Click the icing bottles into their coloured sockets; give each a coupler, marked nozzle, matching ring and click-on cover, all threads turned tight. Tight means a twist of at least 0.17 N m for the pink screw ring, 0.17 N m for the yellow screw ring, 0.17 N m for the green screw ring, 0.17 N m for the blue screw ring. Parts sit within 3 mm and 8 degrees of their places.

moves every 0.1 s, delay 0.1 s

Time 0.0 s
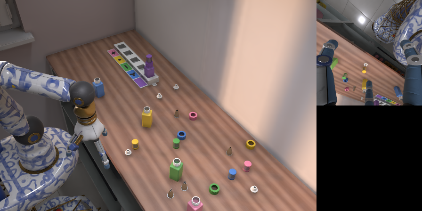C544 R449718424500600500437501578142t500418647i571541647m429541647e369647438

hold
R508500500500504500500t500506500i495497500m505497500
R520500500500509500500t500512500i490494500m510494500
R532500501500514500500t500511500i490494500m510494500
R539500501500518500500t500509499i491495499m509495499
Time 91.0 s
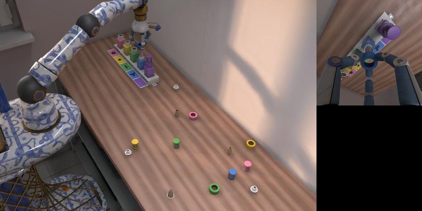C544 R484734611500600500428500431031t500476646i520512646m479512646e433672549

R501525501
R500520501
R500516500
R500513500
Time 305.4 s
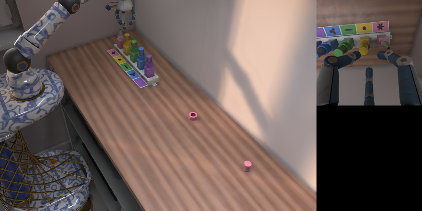C544 R463725648500600500505500600046t500469646i527515646m473515647e406667591

R530495456500493500500
R530498457500493500500
R531499456500492500500
R531500456500492500500
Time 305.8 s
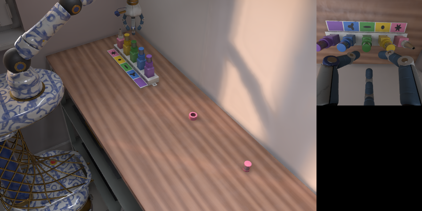C544 R475723629500600501494499600049t500468646i528516646m472516647e411663580

R531500456500492500500
R531501456499492499500
R531502455499492499500
R530503457500493500500
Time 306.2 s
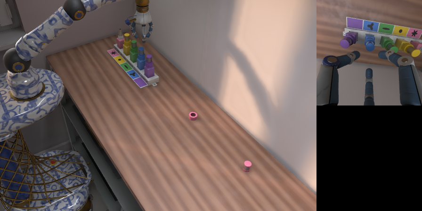C544 R488723610500600500482500598049t500468646i528516646m472516647e417664571

R531504458500493500500
R525507465500493499500
R518509474500494499500
R510507485500496500500
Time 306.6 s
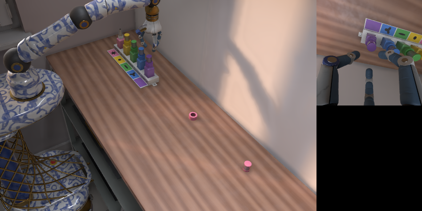C544 R499725594500600500471500596049t500468646i528516646m472516647e423671564

R505504494
hold
hold
hold
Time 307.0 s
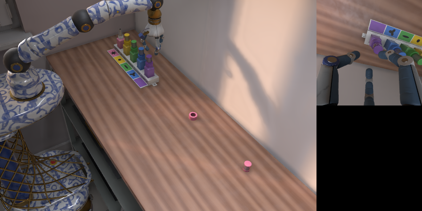C544 R501727591499600500469499595049t500468646i528516646m472516647e425674563

B500498500
B500492500
B500483500
B500474500
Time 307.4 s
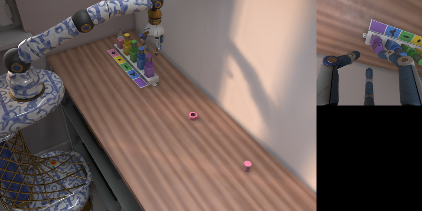C544 R501727590500600500469500595049t500468646i528516646m472516647e426674562

B500466500
B500459500
B501453500
B501448500
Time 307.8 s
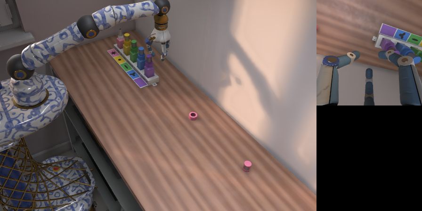C544 R509727577500600500469500595049t500468646i528516646m472516647e433674551

B500445500
B500442500
R499499499 B500441500
B501440500
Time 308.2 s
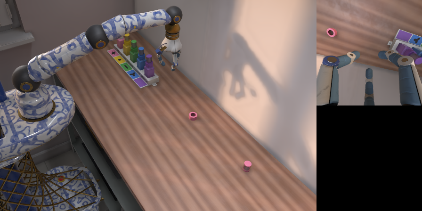C544 R521727557500600500469500595049t500468646i528516646m472516647e444674531

B500443499
B500445499
B500450500
B501454500
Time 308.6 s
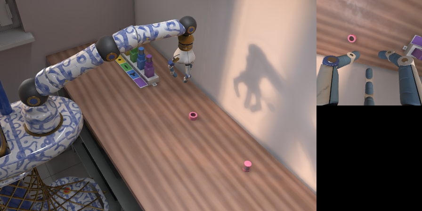C544 R535727534500600500469500595049t500468646i528516646m472516647e460673506

B500460500
B500468500
B500476500
B500485500
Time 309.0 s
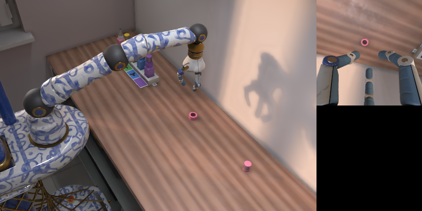C544 R542727522500600500469499595049t500468646i528516646m472516647e466673496

R500500501 B500493500
hold
hold
hold
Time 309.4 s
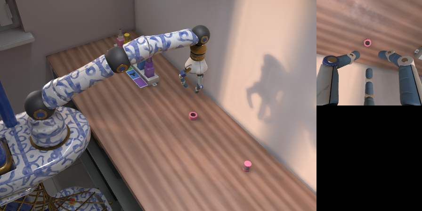C544 R543727520500600500469500595049t500468646i528516646m472516647e468673492

hold
R501509500
R501520501
R503533501
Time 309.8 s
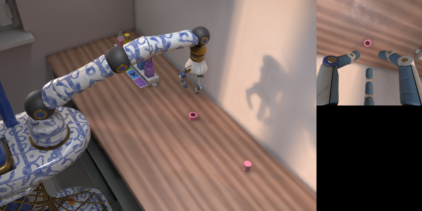C544 R544731520500600500469500595049t500468646i528516646m472516647e468674492

R504541501
R504547502
R504547502
R504547501
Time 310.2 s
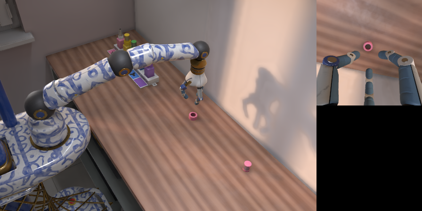C544 R545747521499600500469500595049t500468646i528516646m472516647e470677492

R504544501500500499500
R503535501
R502524501
R501512501
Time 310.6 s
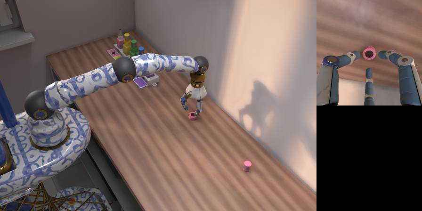C544 R547765521500600500469500595049t500468646i528516646m472516647e473686493

hold
R500500500
hold
R500501500
R499509500
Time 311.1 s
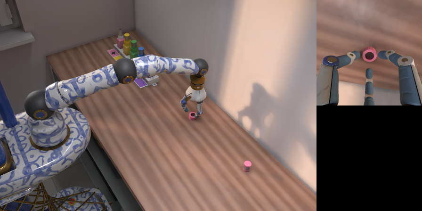C544 R547766522500600500469500595049t500468646i528516646m472516647e473686493

R499517500t500502500i498499500m503499500
R500518500t500505500i496498500m504498500
R500514500m504498500
R500508500t500504500i496498500m504497500
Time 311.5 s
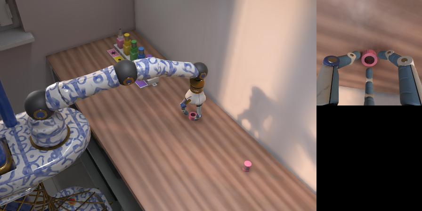C544 R547771522500600500469500595045t500470646i526515646m474515647e474689493

Rt500504500i496498500m504497500
Rt500504500m504497500
Rt500502500i499499500m501500500
Rt500508497i490494496m511494495
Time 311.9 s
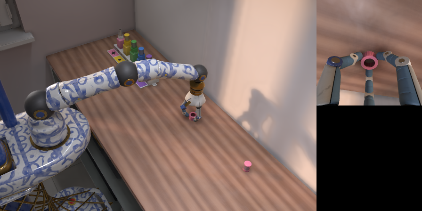C544 R547773522500600500469500595037t500474647i523513647m477513647e474690493

Rt500516493i479488489m522488488
Rt500523488i471483482m529483481
Rt500522489i472484483m528484483
hold
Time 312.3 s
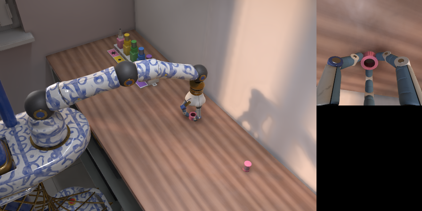C544 R547773522500600500469500595032t500476646i521512646m479512646e474690493

hold
R500494500500496500500i474484484
R498488502500491500500
R494483508500486500500
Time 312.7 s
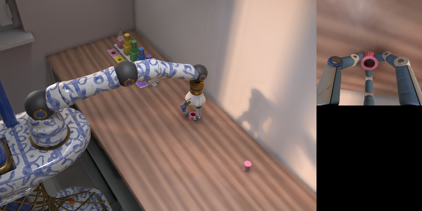C544 R547773522500600500467500594032t500476646i521512646m479512646e474689493

R489481514500483500500
R485480518500481500500
R482479521500480500500
R481480523500480500500
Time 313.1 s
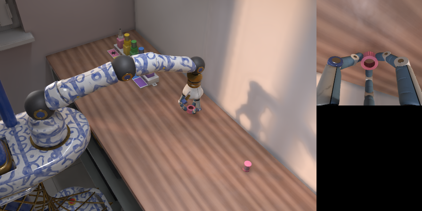C544 R542764528500600500443500582032t500476646i521512646m479512646e470680495

R481480524500481500500
R481481524500481500500
R481481524500480501500
R481482524500480501500
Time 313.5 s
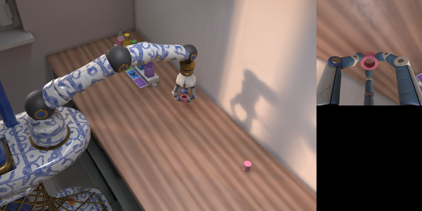C544 R536757537501600500425501566032t500476646i521512646m479512646e467675497

R481481524501481500500
R480482525501481500500
R481481524500481500500m528486484
R481482524500481501500
